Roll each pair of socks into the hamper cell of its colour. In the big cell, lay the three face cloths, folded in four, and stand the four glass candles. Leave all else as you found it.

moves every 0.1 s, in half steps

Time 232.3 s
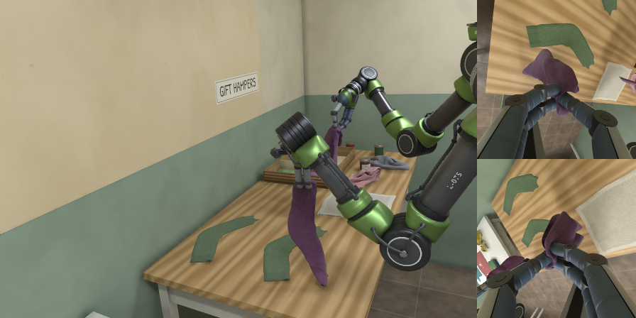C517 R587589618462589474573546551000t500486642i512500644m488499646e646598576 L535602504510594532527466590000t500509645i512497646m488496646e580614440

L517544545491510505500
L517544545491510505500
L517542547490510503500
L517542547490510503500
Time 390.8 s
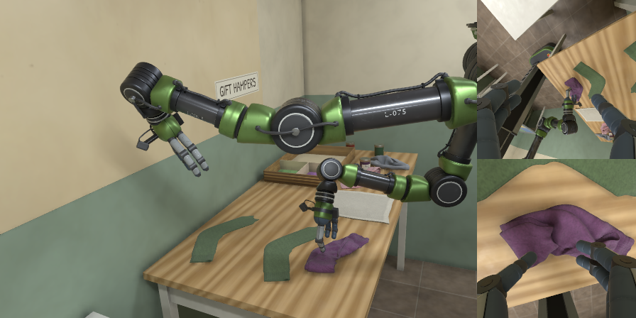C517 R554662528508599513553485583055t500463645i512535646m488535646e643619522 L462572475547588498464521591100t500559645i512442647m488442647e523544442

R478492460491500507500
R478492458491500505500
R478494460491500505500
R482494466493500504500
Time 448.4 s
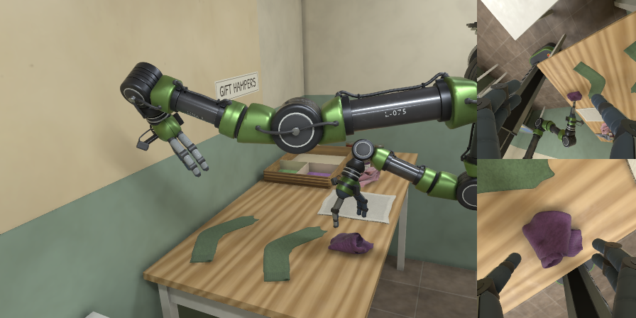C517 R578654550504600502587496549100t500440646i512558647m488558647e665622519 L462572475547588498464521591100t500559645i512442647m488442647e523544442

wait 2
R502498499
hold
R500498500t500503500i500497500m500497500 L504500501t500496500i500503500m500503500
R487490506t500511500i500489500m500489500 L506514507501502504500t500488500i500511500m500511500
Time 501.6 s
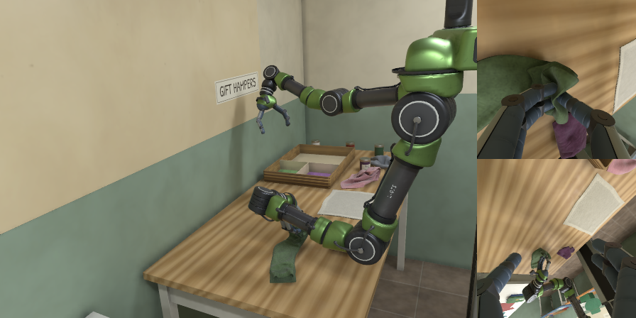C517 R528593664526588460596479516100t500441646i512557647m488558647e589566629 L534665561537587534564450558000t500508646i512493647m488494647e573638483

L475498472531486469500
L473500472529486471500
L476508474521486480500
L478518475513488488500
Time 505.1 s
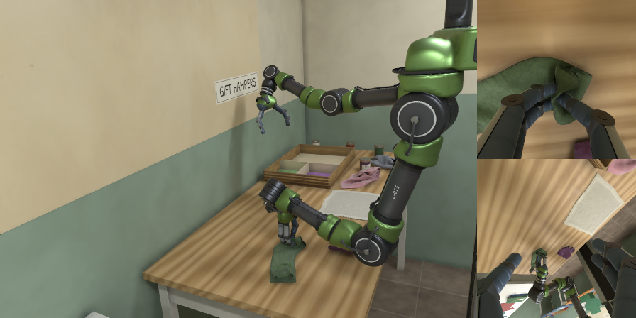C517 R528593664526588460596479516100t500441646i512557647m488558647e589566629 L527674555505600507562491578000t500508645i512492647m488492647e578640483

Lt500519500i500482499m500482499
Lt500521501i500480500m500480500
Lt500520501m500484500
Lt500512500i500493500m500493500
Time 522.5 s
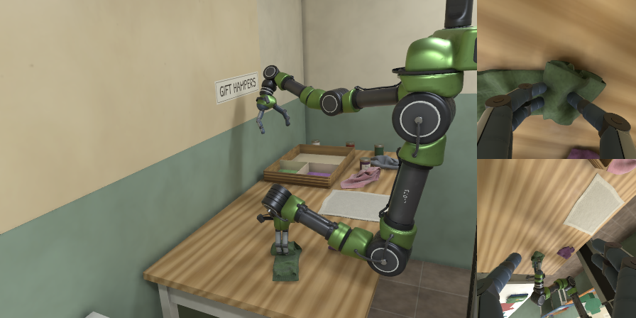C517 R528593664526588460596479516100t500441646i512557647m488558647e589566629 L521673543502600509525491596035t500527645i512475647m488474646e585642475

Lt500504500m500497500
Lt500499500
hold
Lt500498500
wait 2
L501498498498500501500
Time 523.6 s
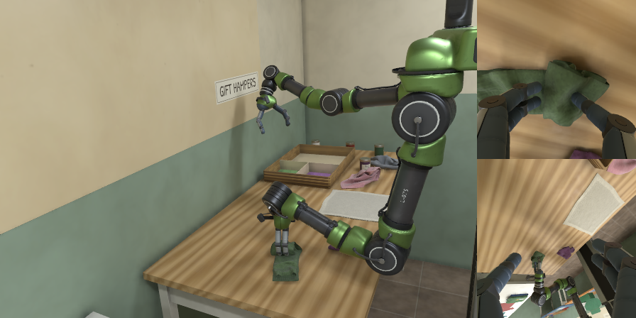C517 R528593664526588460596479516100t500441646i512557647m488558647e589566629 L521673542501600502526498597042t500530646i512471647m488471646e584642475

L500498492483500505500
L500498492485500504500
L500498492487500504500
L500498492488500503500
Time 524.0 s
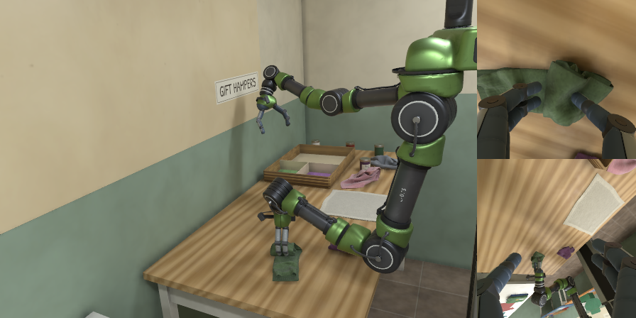C517 R528593664526588460596479516100t500441646i512557647m488558647e589566629 L520672541498600494526506596042t500530646i512471647m488471646e583641477

L499498490490500503500
L499498490492500502500
L499498490492500502500
L500498492488500503500
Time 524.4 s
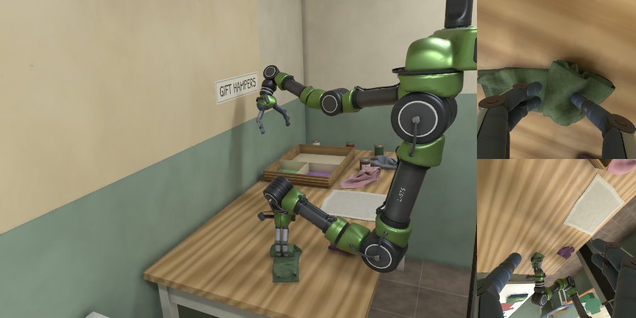C517 R528593664526588460596479516100t500441646i512557647m488558647e589566629 L520672539497599489525511596042t500530646i512471647m488471646e582641478

L501496496483500505500
L499494498477500506500
L500492500473500508500
L502492499472500506500
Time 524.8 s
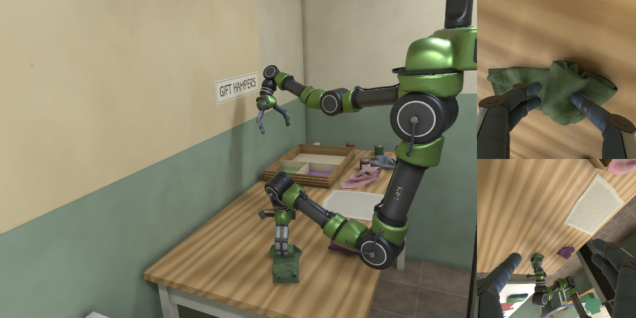C517 R528593664526588460596479516100t500441646i512557647m488558647e589566629 L520672539493597477525524594042t500530646i512471647m488471646e581641480

L502490501473500508500
L502492499477500506500
hold
hold
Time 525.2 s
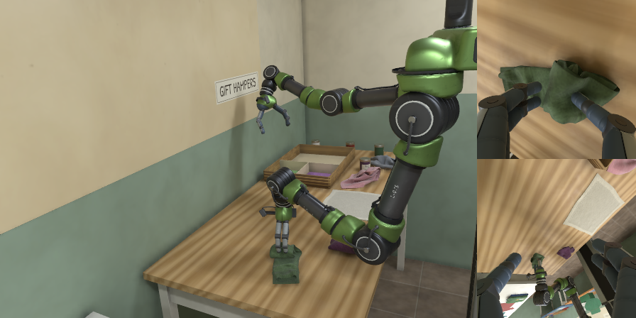C517 R528593664526588460596479516100t500441646i512557647m488558647e589566629 L520671539491593466524536590042t500530646i512471647m488471646e579640484

hold
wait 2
L501492496t500508500i500492500m500492500
L500484492t500509500i500491500m500491500
L498472486t500508500
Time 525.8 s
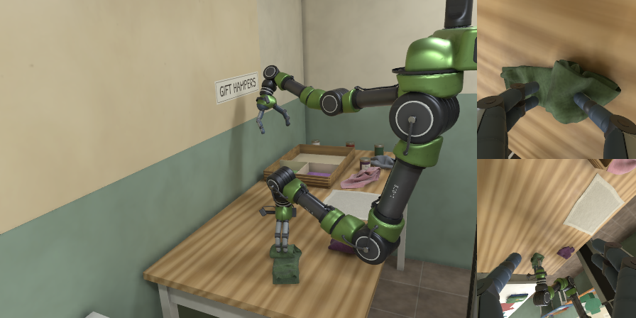C517 R528593664526588460596479516100t500441646i512557647m488558647e589566629 L520670539490593465524536590052t500535646i512466647m488466646e579639484

L497464480502500499500
L497460482512500497500
L499460488521500494500
L502464499529500492500
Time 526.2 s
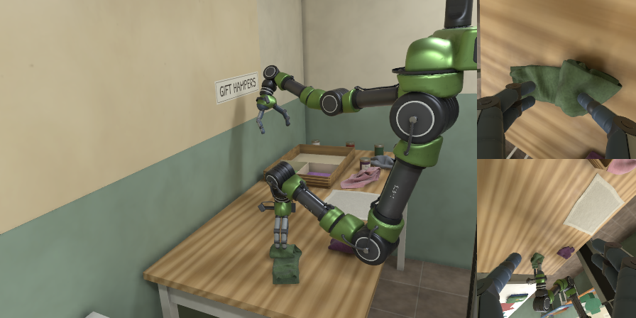C517 R528593664526588460596479516100t500441646i512557647m488558647e589566629 L519664537492595470524531592059t500539646i512463647m488463646e578640484

L505466509533500491500
L508472523529504492500
L509478533523506494500
L513482540517508495500
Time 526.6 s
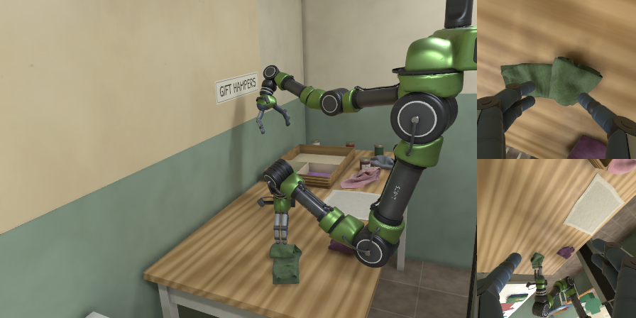C517 R528593664526588460596479516100t500441646i512557647m488558647e589566629 L520659540496599485527515595059t500539646i512463647m488462646e578640482

L514486542513508496500
L513490538512508497500
L510492528510506497500
L507494517
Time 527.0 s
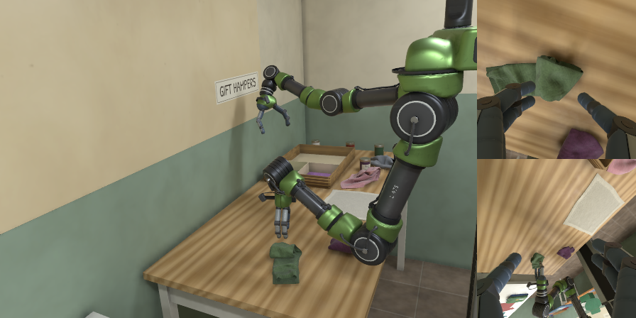C517 R528593664526588460596479516100t500441646i512557647m488558647e589566629 L522658547497600492531508595059t500539646i512463647m488462646e577639484

hold
hold
hold
hold
L504508499498506501500
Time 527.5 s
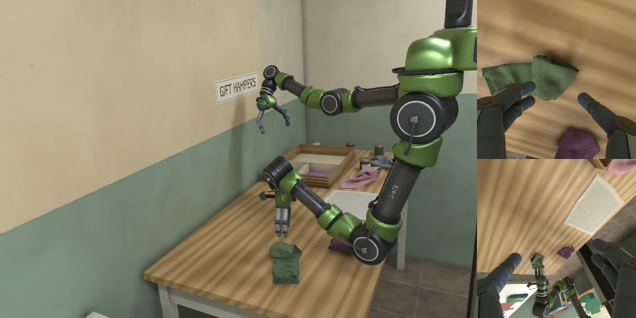C517 R528593664526588460596479516100t500441646i512557647m488558647e589566629 L523657548498600494532507595059t500539646i512463647m488462646e577639484

L506518500495510504500
L511532503491518505500
L516544506487522506500
L519550507485526506500
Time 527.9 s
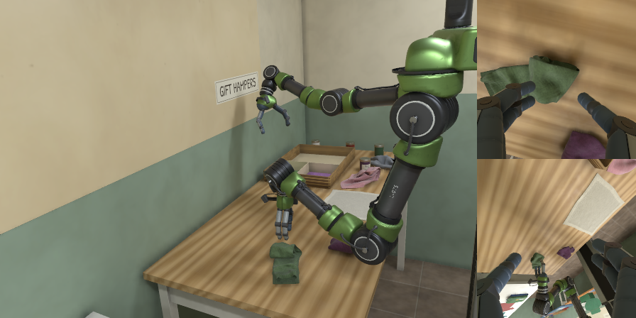C517 R528593664526588460596479516100t500441646i512557647m488558647e589566629 L524662548495599490539511591059t500539646i512463647m488462646e578639484

L518554505485528506500
L516554504489522505500
L511554501493514504500
L506548500
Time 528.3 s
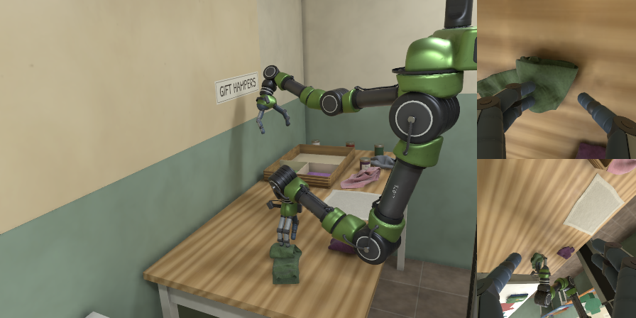C517 R528593664526588460596479516100t500441646i512557647m488558647e589566629 L526670549490598484549519585059t500539646i512463647m488462646e580640484

L504538499
L501524498
hold
hold
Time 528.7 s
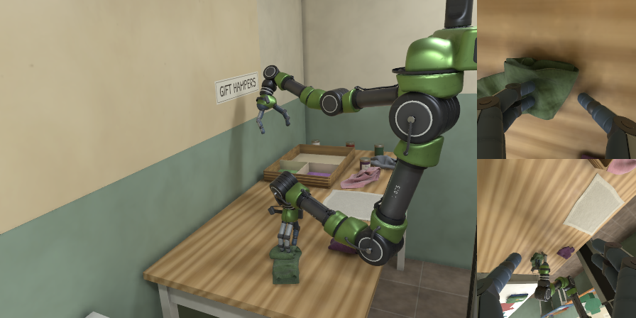C517 R528593664526588460596479516100t500441646i512557647m488558647e589566629 L526675549490598483550520584060t500539646i512462647m488462646e581640484

hold
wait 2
L501500496498500501500t500495500i500505500m500505500
L498500492496500501500
L497500490497500503500t500495500i500505500m500505500
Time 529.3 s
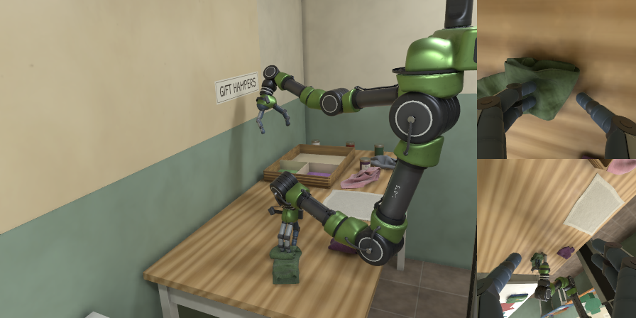C517 R528593664526588460596479516100t500441646i512557647m488558647e589566629 L526675549489598482550521584054t500536646i512465647m488465646e581640484

L497500490495500504500t500495500i500505500m500505500
L497500490495500504500t500495500i500505500m500505500
L495500491493500504500t500495500i500505500m500505500
L495500491493500504500t500495500i500505500m500505500
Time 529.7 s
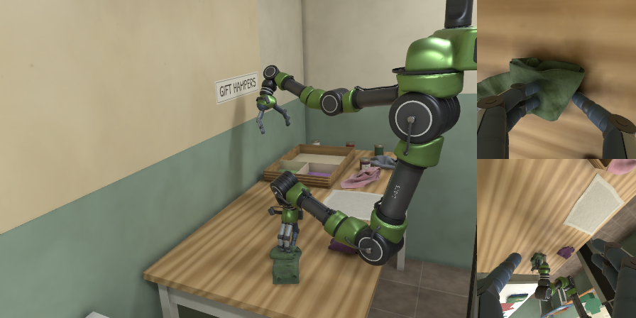C517 R528593664526588460596479516100t500441646i512557647m488558647e589566629 L525675548487597479550525583044t500530646i512470647m488470646e581640484

L495500491491500505500t500495500i500505500m500505500
L497500490491500505500t500494500i500505500m500504500
L498500492490500507500t500494500i500505500m500504500
L497500490488500508500t500494500i500505500m500504500
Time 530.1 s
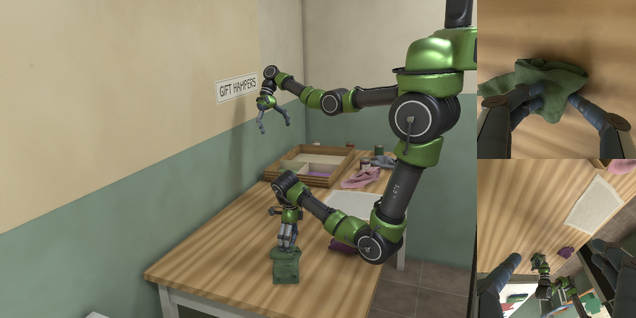C517 R528593664526588460596479516100t500441646i512557647m488558647e589566629 L525675547484595474549530582032t500524646i512475647m488475646e581640485

L497500490486500508500t500494500i500505500m500504500
L497500490484500511500t500494500i500505500m500504501
L498502492482500511500t500494500i500505500m500504501
Lt500494500i500505500m500504500
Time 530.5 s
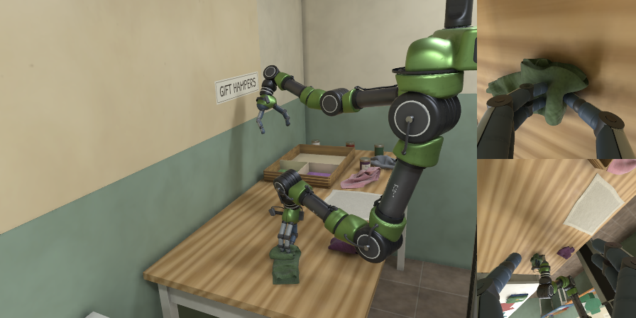C517 R528593664526588460596479516100t500441646i512557647m488558647e589566629 L524675545479592466547540579020t500517646i512480647m488479647e581639486

L499500496t500494500i500505500m500506500
Lt500494500i500505500m500506500
L499500496498500501500t500493500i500505500
Lt500493499i500506499m500506499
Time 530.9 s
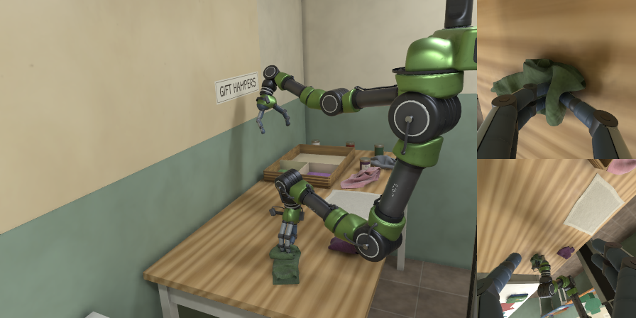C517 R528593664526588460596479516100t500441646i512557647m488558647e589566629 L524675545478590463546543577011t500512647i512484647m488483647e581639487

Lt500492499i500506499m500507499
Lt500497498i500507499m500507499
Lm500502499
Lt500491496i500505498m500506497
Lt500482492i500510495m500512495
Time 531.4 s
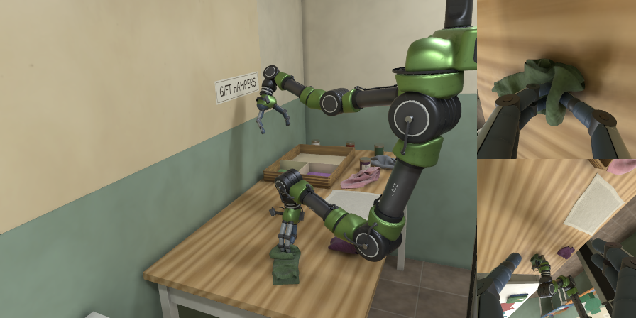C517 R528593664526588460596479516100t500441646i512557647m488558647e589566629 L524675545477590462546544577007t500510646i512487647m488485647e581639487

Lt500476488i500516493m500518493
Lt500476487i500517492m500519492
hold
Li500517493
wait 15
L501496496507498496500
L501492496514498492500
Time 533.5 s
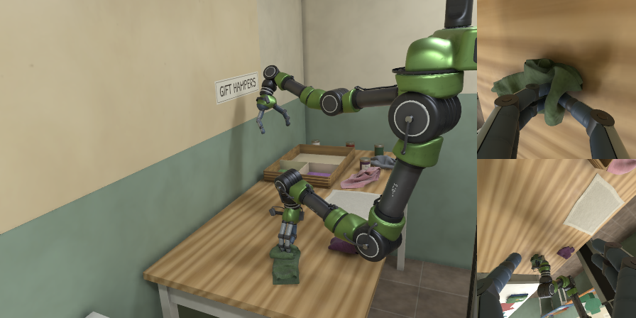C517 R528593664526588460596479516100t500441646i512557647m488558647e589566629 L524675545478591464546542578005t500508646i512487646m488485647e581639487

L498484494525498487500
L498478492534496482500
L497474490540496478500
L497472490542496478500
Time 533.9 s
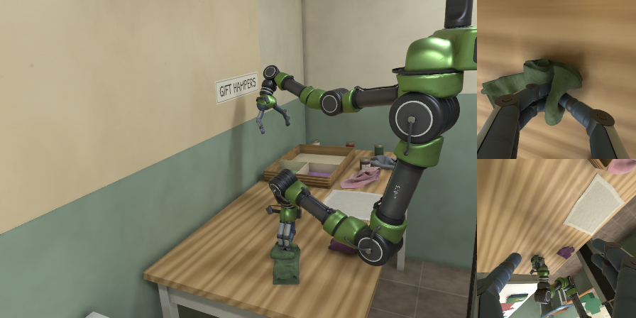C517 R528593664526588460596479516100t500441646i512557647m488558647e589566629 L524672545488597480548523585004t500508646i512487646m488485647e581640483

L498472492542496478500
L498472492542496478500
L497474488542494478500
L496476487542492480500
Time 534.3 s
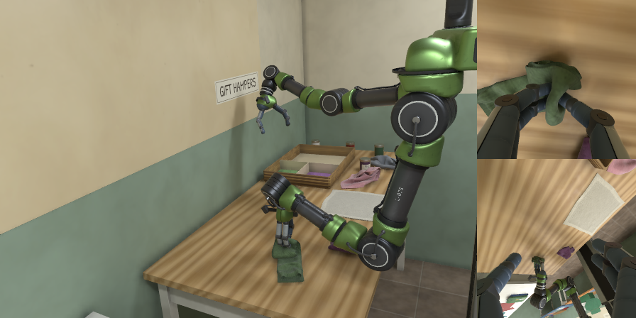C517 R528593664526588460596479516100t500441646i512557647m488558647e589566629 L523668544501600502547498588004t500508646i512487646m488486646e581641479

L497478482542490480500
L497480480542490480500
L496478478543488482500
L495480476541488482500
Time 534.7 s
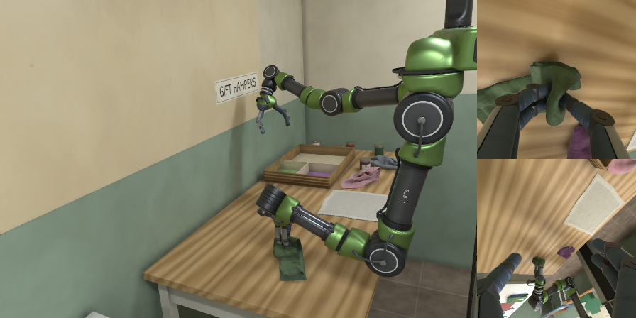C517 R528593664526588460596479516100t500441646i512557647m488558647e589566629 L523665542511596526540472587004t500508646i512488646m488486646e583642474

L494484472541486482500
L495486468539484485500
L494492462539482485500
L493494458538480487500
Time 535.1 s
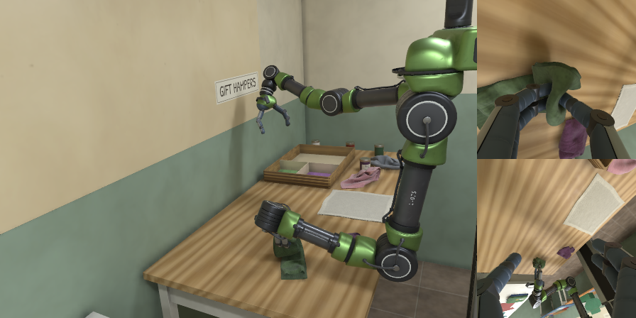C517 R528593664526588460596479516100t500441646i512557647m488558647e589566629 L522663537516587547529451582004t500508646i512488646m488486646e587643470

L491498455537478490500
L493500454535478490500
L493504454529478492500
L494510456523480494500
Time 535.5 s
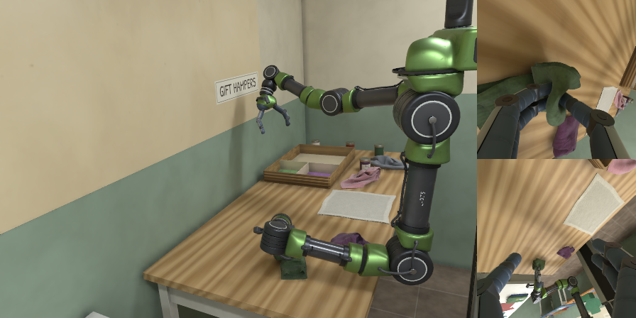C517 R528593664526588460596479516100t500441646i512557647m488558647e589566629 L520662531514576563516435574004t500508646i512488646m488486646e593643466

L493514458513482496500
L493520460508482498500
L494520462502482499500
L494522464498484501500
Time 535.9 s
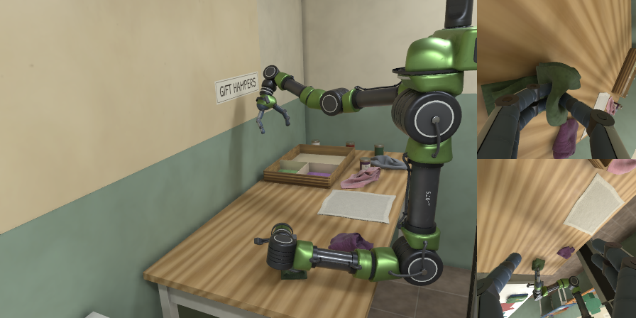C517 R528593664526588460596479516100t500441646i512557647m488558647e589565629 L519666525508573568508432573003t500508646i512488646m488486646e598643465

L497524476486486502500
L499524490474490503500
L502522499469492502500
L502516501471494502500
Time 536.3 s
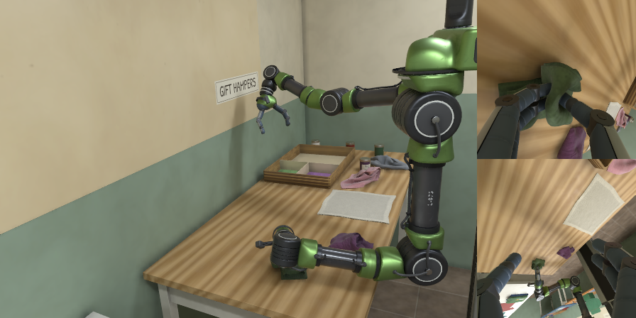C517 R528593664526588460596479516100t500441646i512557647m488558647e589565629 L518670523503581559505441581003t500508646i512488646m488486646e601643465

L501510502480496502500
hold
hold
L501500498
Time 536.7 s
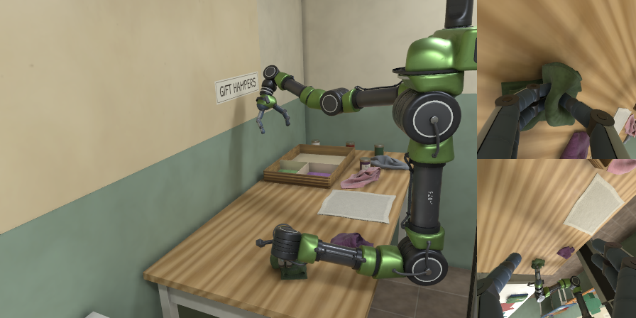C517 R528593664526588460596479516100t500441646i512557647m488558647e589565629 L518671523502585553504447585003t500508646i512488646m488486646e601643465

hold
hold
hold
hold
L502500499
hold
hold
L500500500
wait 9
L502500499494500500500
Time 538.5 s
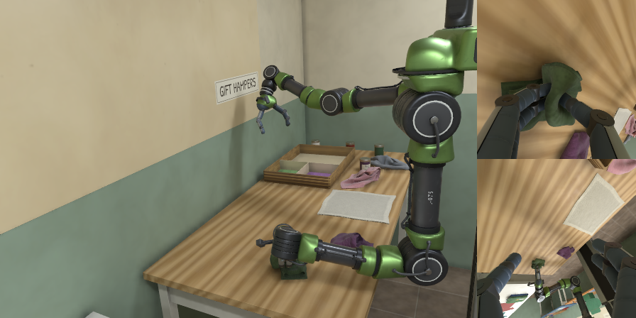C517 R528593664526588460596479516100t500441646i512557647m488558647e589565629 L518671523502585553504447585003t500508646i512488646m488486646e601643465

L502500499487500499500
L502500501475500501500
L501502502467500501500
L501502502461500503500
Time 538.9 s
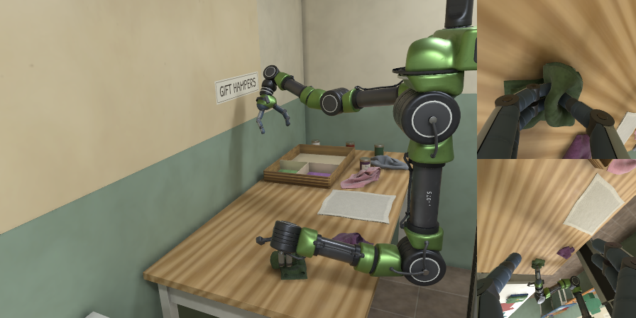C517 R528593664526588460596479516100t500441646i512557647m488558647e589565629 L519671523502590543504457590003t500507645i512488646m488486646e600643465

L501502502459500503500
L501502502459500503500
L501502502459500501500
L501502502465500501500
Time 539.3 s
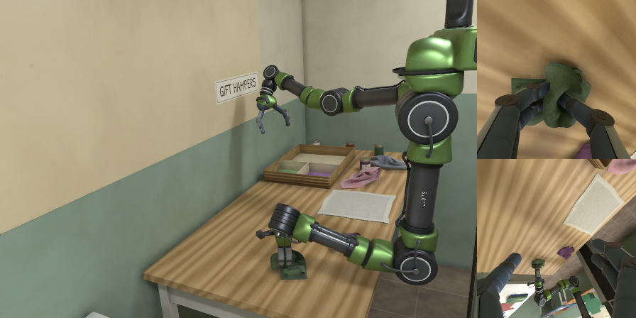C517 R528593664526588460596479516100t500441646i512557647m488558647e589565629 L519672523501598522505478597003t500507645i512487647m488486647e596643466

L501500502471498502500
L500500500482498501500
hold
hold
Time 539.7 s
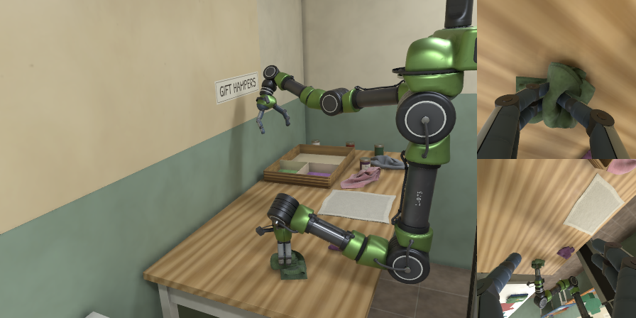C517 R528593664526588460596479516100t500441646i512557647m488558647e589565629 L518672523500600509504491599003t500506645i512487647m488485647e594643467

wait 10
Lt500480490i500516493m500517493
Lt500493495i500506496m500508496
Lt500513500i500492499m500494499
Lt500522501i500484500m500486500
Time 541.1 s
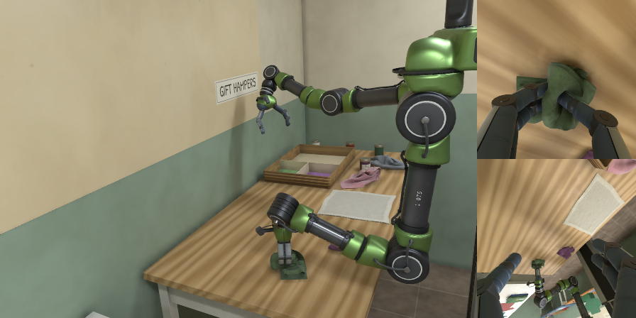C517 R528593664526588460596479516100t500441646i512557647m488558647e589565629 L518672523500600509504491600012t500512644i512483646m488483646e593643468

Lt500525501i500483500m500485500
Lt500521500i500489500m500488500
Lt500514499i500496500m500496500
hold
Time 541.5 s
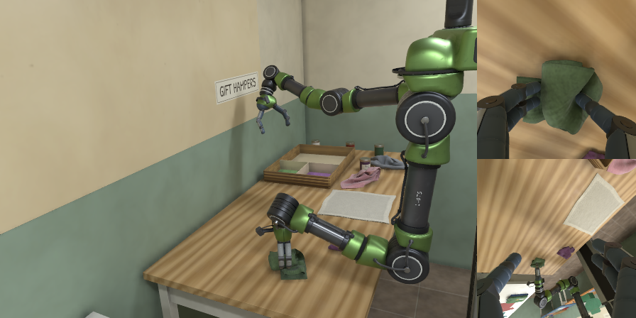C517 R528593664526588460596479516100t500441646i512557647m488558647e589565629 L518672523500600509504491600050t500537645i512470646m488470647e593643468

Lt500497500
Lt500494501
Lt500494501
hold
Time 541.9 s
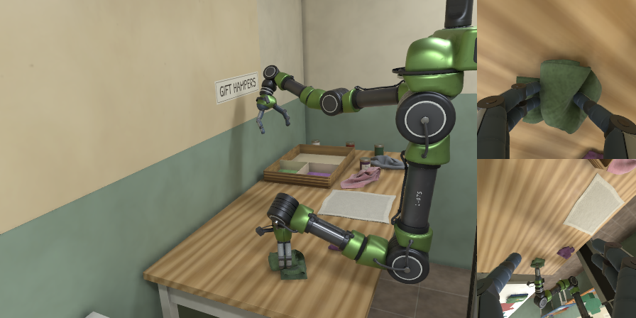C517 R528593664526588460596479516100t500441646i512557647m488558647e589565629 L518672523500600509504491600045t500532645i512470646m488470647e593643468

L501498498498502501500i500501500m500502500
L501498496494502500500t500496499i500505499m500505499
L501498496488500501500t500494498i500506499m500506499
L500500494484500500500t500495499
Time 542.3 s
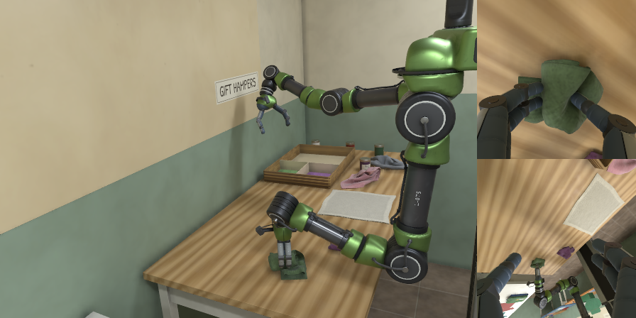C517 R528593664526588460596479516100t500441646i512557647m488558647e589565629 L518672523500600505505495600036t500528644i512474646m488475646e593643468

L500500494480500502500t500498500i500502500
L502500491480500502500
L502498491482500501500i500500501
L502498491485500500500t500501501m500500501
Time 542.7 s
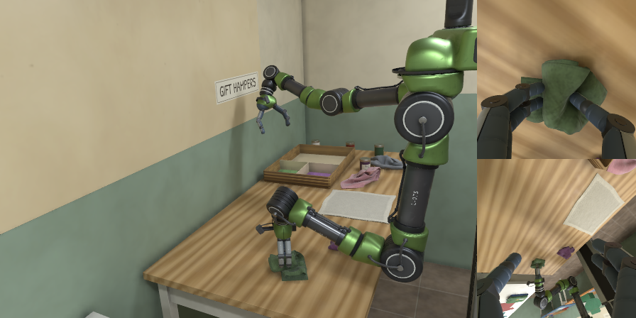C517 R528593664526588460596479516100t500441646i512557647m488558647e589565629 L518672522499600494505506600035t500527645i512475646m488476646e591643469

L502498491487500499500
L502498491490500501500
L499498490492500500500t500499500
L501498489492500500500
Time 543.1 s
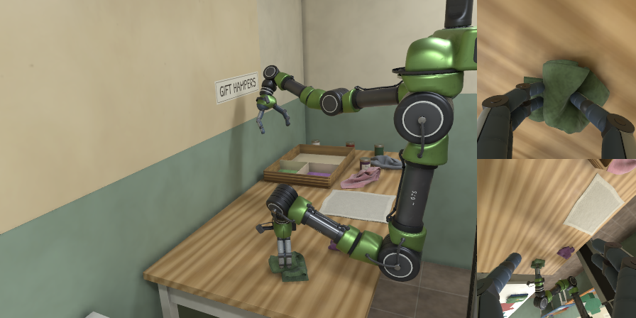C517 R528593664526588460596479516100t500441646i512557647m488558647e589566629 L518672520499599489505511599036t500528645i512475646m488476647e590643470

L501498489492500500500
L500498494484500500500
L501494498478500502500
L500494500473500501500
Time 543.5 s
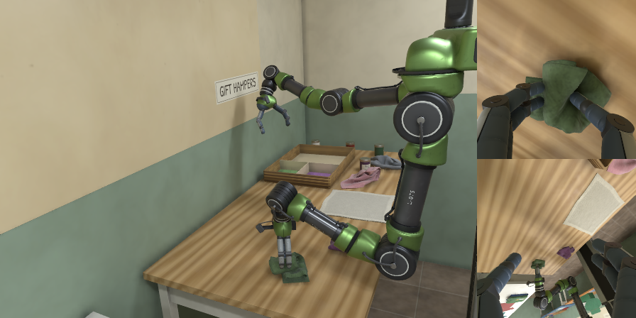C517 R528593664526588460596479516100t500441646i512557647m488558647e589566629 L518671519499598480505520598035t500528645i512475646m488476647e588643471

L500492500473500501500
L500492500473500501500
L502492499475500501500
L502494499
